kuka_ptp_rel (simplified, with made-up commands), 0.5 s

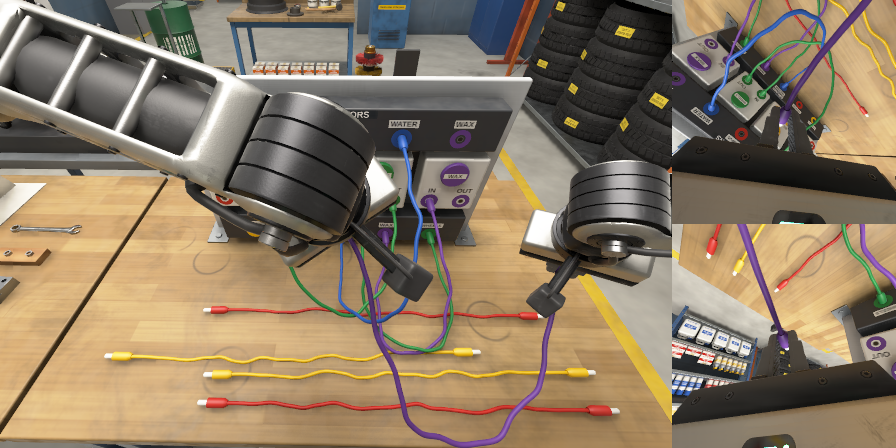R joints 90 68 -102 135 -126 98 -80, 372 -322 210, 32 -42 -85, 57 80 -19, 13. L joints 105 17 -96 129 -115 87 -34, 370 -7 294, 57 -12 -81, -39 83 -40, 13. Torso joints 482. Base. Head 0 46. Camera 121 0 557, 70 0 -72, 0 -100 0

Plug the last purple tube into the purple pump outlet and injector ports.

R: PTP_REL {A1 -2.43, A2 -1.06, A3 -0.30, A4 -4.22, A5 -7.29, A6 -17.33, A7 -15.27}
R: GRIP(0.1)
L: PTP_REL {A1 0.33, A2 -0.82, A3 3.61, A4 -8.35, A5 -1.47, A6 -10.01, A7 -14.69}
L: GRIP(0.1)
